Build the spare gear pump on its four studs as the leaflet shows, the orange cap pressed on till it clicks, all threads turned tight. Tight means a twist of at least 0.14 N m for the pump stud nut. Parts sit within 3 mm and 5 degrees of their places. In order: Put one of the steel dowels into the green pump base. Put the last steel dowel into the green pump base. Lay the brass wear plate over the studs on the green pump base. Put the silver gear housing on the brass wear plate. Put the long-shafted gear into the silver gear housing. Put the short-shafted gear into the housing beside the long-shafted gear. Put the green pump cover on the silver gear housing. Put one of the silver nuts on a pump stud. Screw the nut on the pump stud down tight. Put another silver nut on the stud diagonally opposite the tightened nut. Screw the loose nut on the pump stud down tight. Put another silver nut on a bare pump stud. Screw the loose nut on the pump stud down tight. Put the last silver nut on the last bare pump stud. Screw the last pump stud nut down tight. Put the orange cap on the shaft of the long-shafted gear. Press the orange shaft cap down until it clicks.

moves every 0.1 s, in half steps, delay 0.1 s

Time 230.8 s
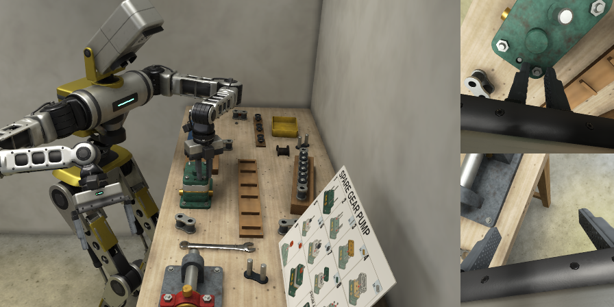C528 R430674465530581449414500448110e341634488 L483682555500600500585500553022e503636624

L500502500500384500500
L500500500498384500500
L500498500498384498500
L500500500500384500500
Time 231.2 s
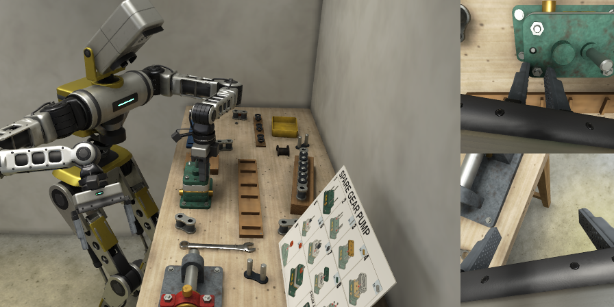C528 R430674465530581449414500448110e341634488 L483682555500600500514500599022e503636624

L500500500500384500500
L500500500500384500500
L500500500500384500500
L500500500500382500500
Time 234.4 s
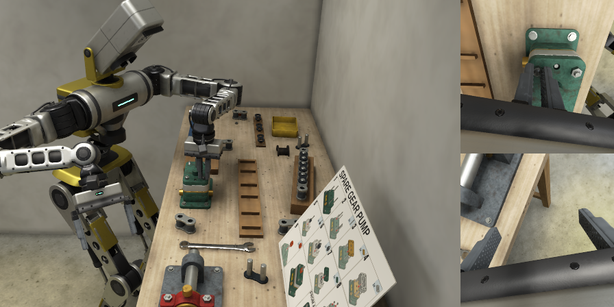C528 R430674465530581449414500448110e341634488 L482682555500600500405500532012e503636624

L500500502502610500500
L502500502502610500500
L502500502502610500500
L502500500502610500500
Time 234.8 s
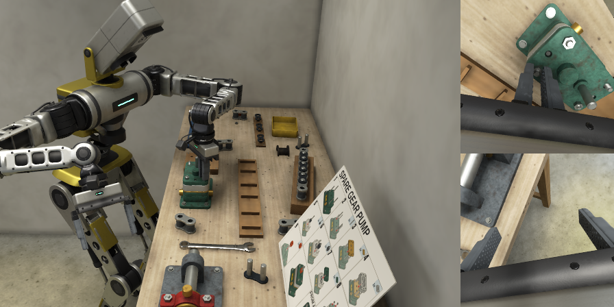C528 R430674465530581449414500448110e341634488 L482682555501600500460500592012e503636624

L502500500502610500500
L502500500502610500500
L502500500502606500500
L502500500502586500500
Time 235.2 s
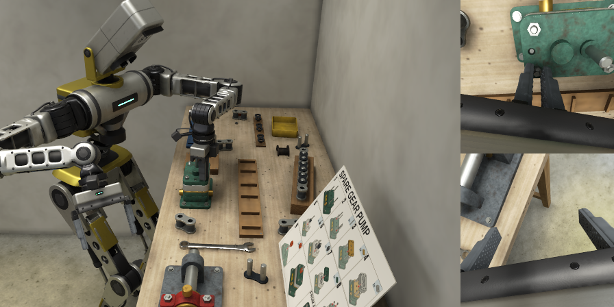C528 R430674465530581449414500448110e341634488 L482682555500600500540500592012e503636624

L502500500500566500500
L502500500500556500500
L502500500500552500500
L500500500500552500500
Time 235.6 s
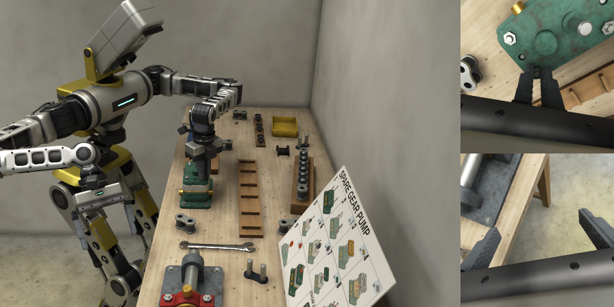C528 R430674465530581449414500448110e341634488 L482682555500600500579500561012e503636624

L500500500500550500500
L500500500500532498500
hold
L500500500500504500500
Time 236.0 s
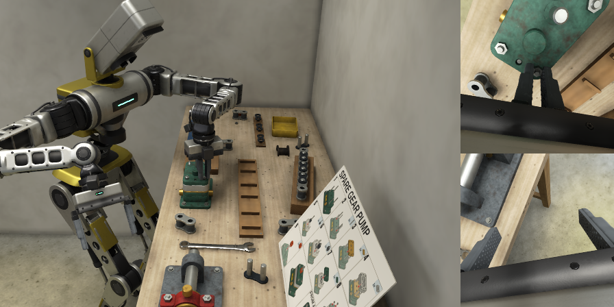C528 R430674465530581449414500448110e341634488 L482682555500600500593500538012e503636624

hold
hold
L500500500500502500510
hold
hold
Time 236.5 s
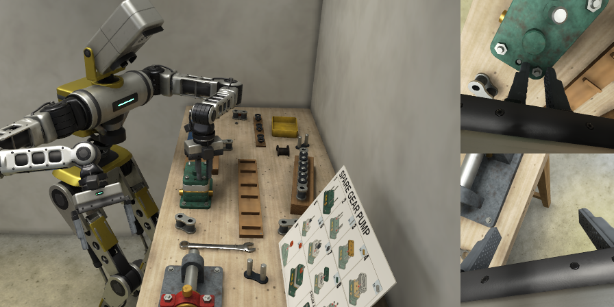C528 R430674465530581449414500448110e341634488 L483682555500600500593500537022e503636624

hold
hold
L500486500
L500472500
L500462500500496500500
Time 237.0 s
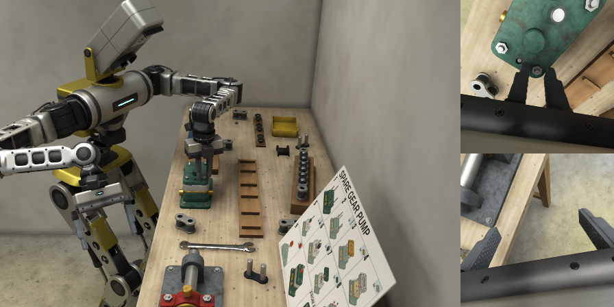C528 R430674465530581449414500448110e341634488 L483680555500600500593500537022e503635624

L500458498498486498506
L503462494492458495500
L507472493486430495500
L511478493482414496500
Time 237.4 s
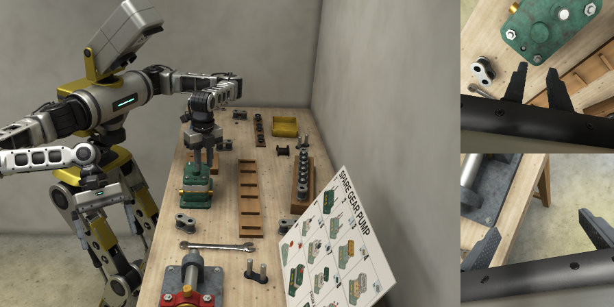C528 R430674465530581449414500448110e341634488 L483672554503600496583500556028e503631624

L513480491478408498500
L513480489476408502500
L513482487476408504500
L515486487473408508500
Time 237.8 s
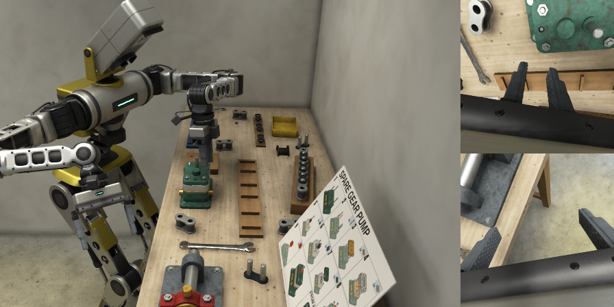C528 R430674465530581449414500448110e341634488 L486668552510598484529513595028e504629627

L513488487471408510500
L513488487471410514500
L513486487468410517500
L515486487466412519500
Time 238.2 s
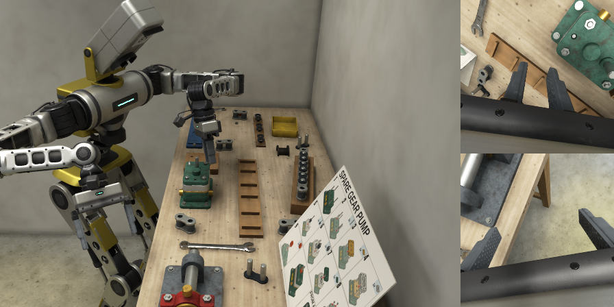C528 R430674465530581449414500448110e341634488 L489665549517595472462532587028e505629630

L515488489466414521500
L515488487464414523500e503524508
L515486487464414527500
L515486487461416529500
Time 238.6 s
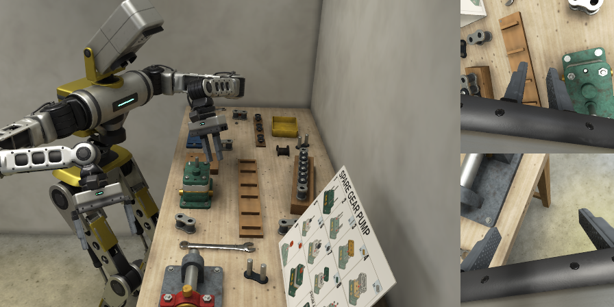C528 R430674465530581449414500448110e341634488 L492662547523589461414538535028e505633632

L517484485459420531500
L517484485459424533500
L517484487461430533500
L513486491470446525500
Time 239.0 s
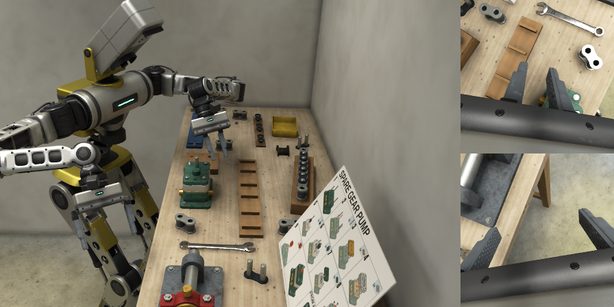C528 R430674465530581449414500448110e341634488 L496658544529582451406516471028e506638633

L509490493478464518500
L505494494489482509500
L502498498
L500500500500500500500
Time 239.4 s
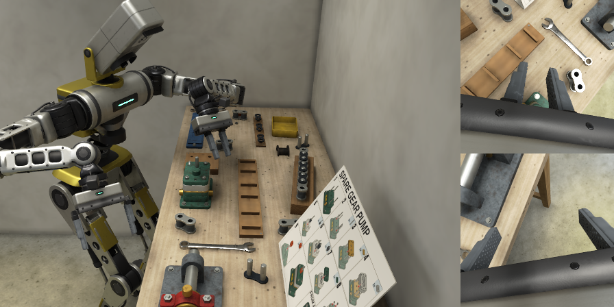C528 R430674465530581449414500448110e341634488 L497656542532578447414500449028e505640633

hold
B500500501
B497500508
B491500522
L500498502 B485500538
